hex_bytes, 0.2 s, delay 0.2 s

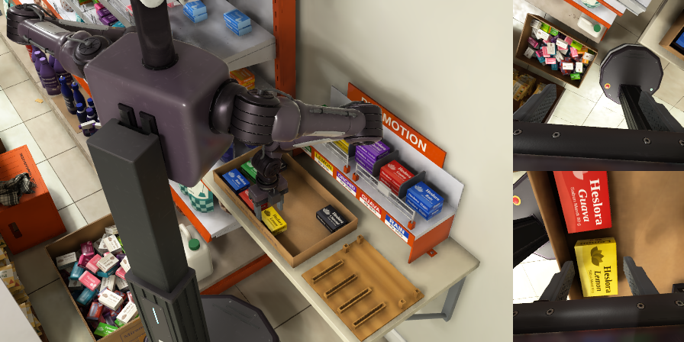R -29 1369 1155, 0 100 0, 86 0 51, 65. L -387 1182 1376, 0 100 0, 86 0 -52, 110. Base. Camera 2240, -4 72 70, 100 5 0

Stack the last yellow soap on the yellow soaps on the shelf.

7FF80280F8008008006977FC8057FD800800800000800800800
